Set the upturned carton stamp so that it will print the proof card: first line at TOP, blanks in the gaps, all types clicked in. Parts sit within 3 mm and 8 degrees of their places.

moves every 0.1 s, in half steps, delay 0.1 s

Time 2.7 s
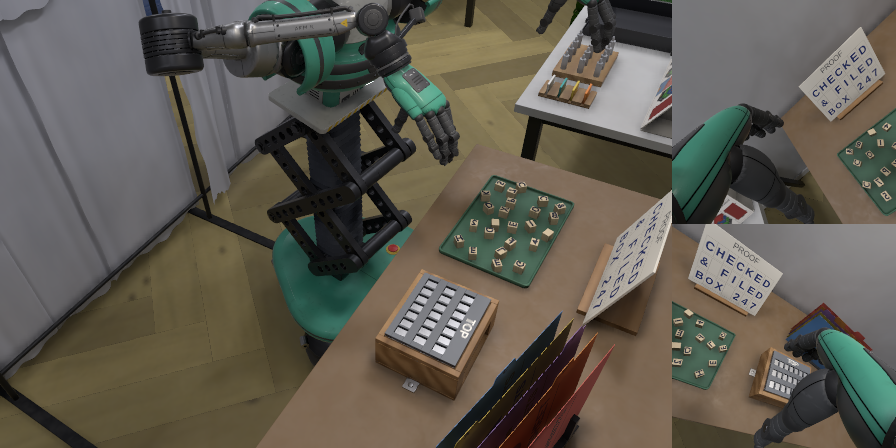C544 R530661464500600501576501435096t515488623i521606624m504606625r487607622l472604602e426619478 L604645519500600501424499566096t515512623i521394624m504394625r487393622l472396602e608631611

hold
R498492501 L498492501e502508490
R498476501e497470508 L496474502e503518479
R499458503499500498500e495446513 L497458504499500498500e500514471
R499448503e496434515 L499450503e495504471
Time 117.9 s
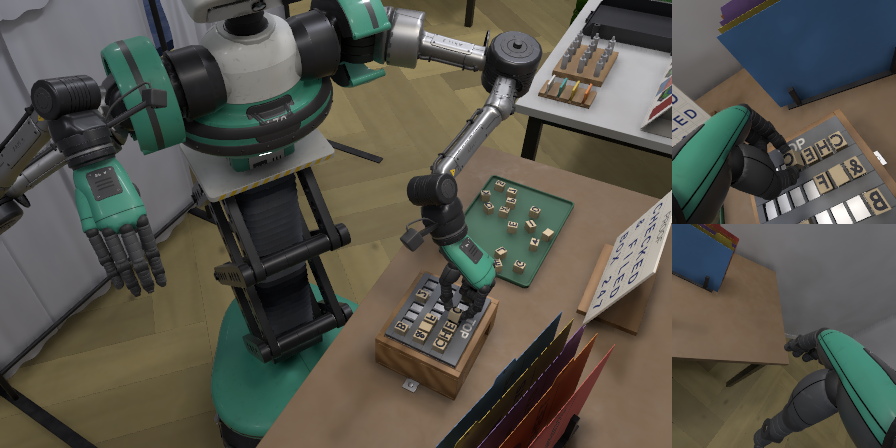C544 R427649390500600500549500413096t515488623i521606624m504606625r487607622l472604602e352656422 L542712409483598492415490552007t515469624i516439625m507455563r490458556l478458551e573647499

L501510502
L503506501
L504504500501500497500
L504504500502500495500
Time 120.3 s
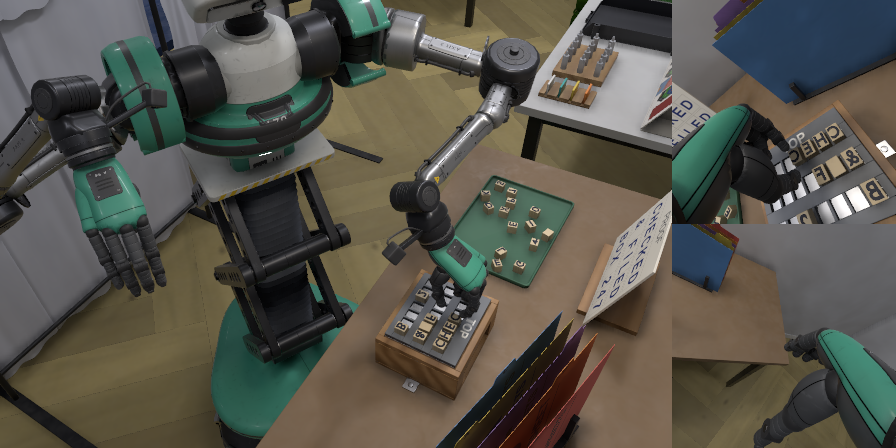C544 R427649390500600500549500413096t515488623i521606624m504606625r487607622l472604602e352656422 L539711411493600504415492552015t515474624i516432626m506456570r490459561l478460556e570646492

L494514505m500500502r500500502l500500502
L500518500r500500502
L500522500i500499500m500500502r500500502
L499522503m500500502r500500502l501500501
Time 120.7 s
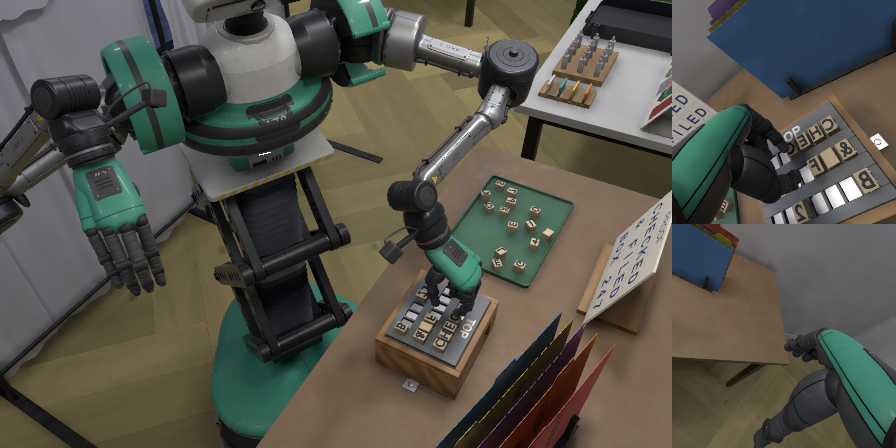C544 R427649390500600500549500413096t515488623i521606624m504606625r487607622l472604602e352656422 L538712412491600504415491552013t515474624i515435625m506456572r490459564l478460558e570647492

Li500497501r500500502
Li500496501m500500502l500501501
hold
Lt499502501i500494502
L496512502t499502500i500493502
L499500503t500501500l501500500
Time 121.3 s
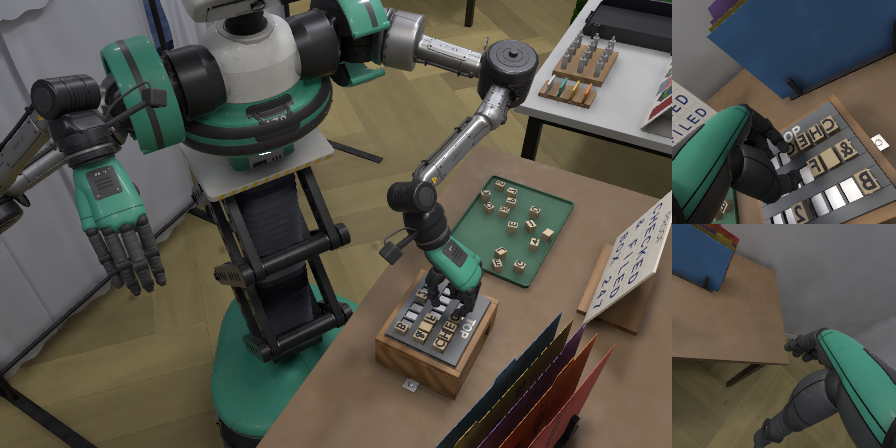C544 R427649390500600500549500413096t515488623i521606624m504606625r487607622l472604602e352656422 L538712412492600503415491552014t515474624i515434624m506456574r490460566l478461560e570647492

L504474509504496503500i500493502
L515446522503488501500i500494501e511472519
L541450558499472498500i500501500e521472548
L566474595498456496500i500503499e526486578
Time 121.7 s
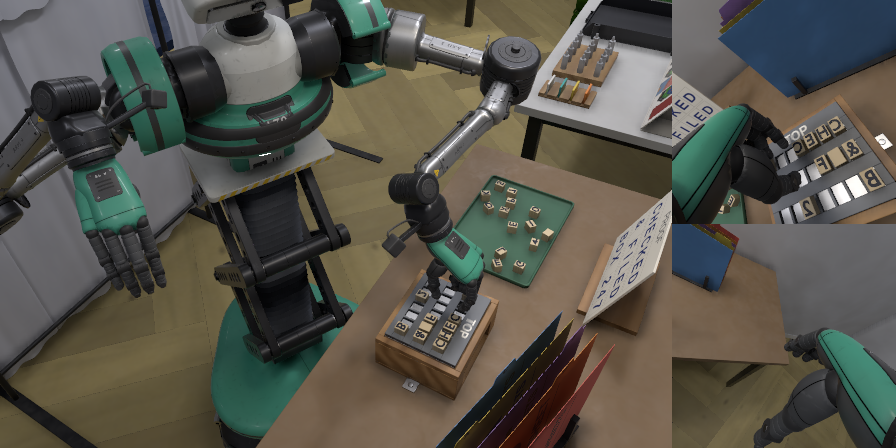C544 R427649389500600500549500413096t515488623i521606624m504606625r487607622l472604602e352656422 L539707414491599505413490548019t515475624i515427627m506456575r490460566l479461560e571645494

L578494616498446496500i500504499e524496593
L581500619500440496500e518498593
L580506617502436495500e512498590
L579512615502434495500
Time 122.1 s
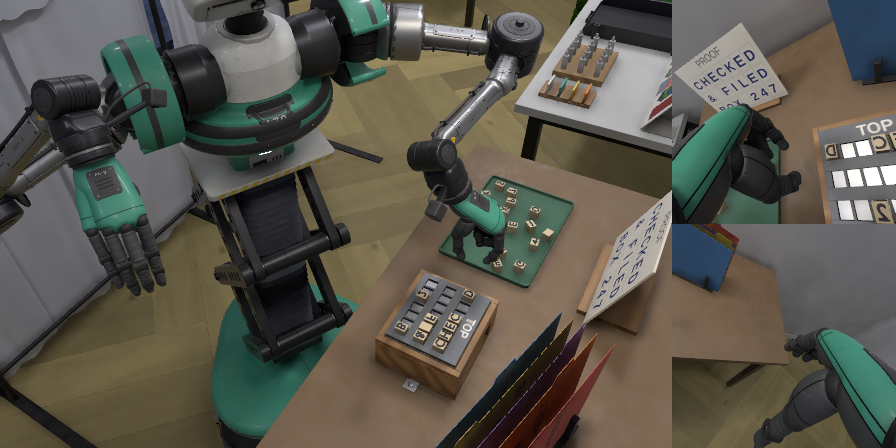C544 R427649390500600500549500413096t515488623i521606624m504606625r487607622l472604602e352656422 L554703436493600500401493514017t515475624i515431625m506456575r490460566l479461560e576643512

L577528610503436492500
L571550601504438494500
L551578573504446494500
L529594542503454496500
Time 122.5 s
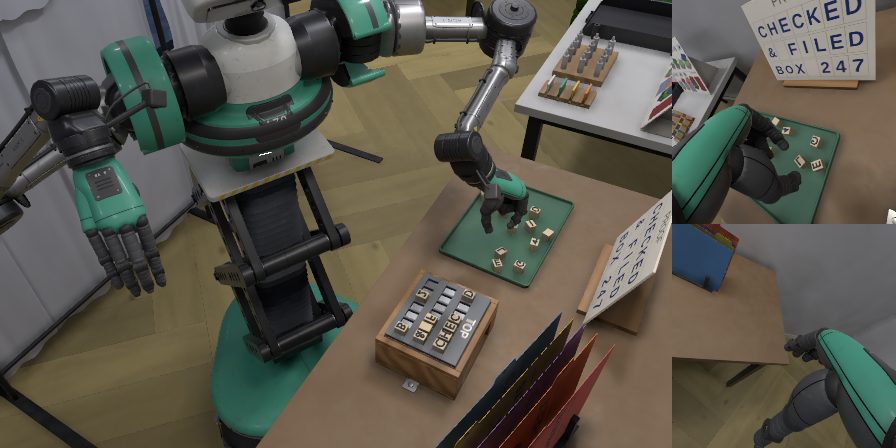C544 R427649390500600500549500413096t515488623i521606624m504606625r487607622l472604602e352656422 L570709459498600498405497468017t515475624i516431625m506456575r490460566l479461560e576644530

L511582515503468496500
L504558503501480497500e500516471
L500534500502490499500
L501516502500496500500
